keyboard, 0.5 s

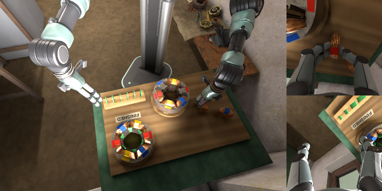R -244 536 278, 0 100 0, 91 0 -42, 126, tips 0 -75 146, 12 74 147, -12 74 147. L 290 666 300, -1 100 0, 93 0 38, 16, tips 0 18 146, 12 -15 147, -12 -16 147. Base. Camera 756, 0 89 45, 100 0 0

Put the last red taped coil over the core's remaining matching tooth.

L> a1 r23 x15 middle 0 1 0
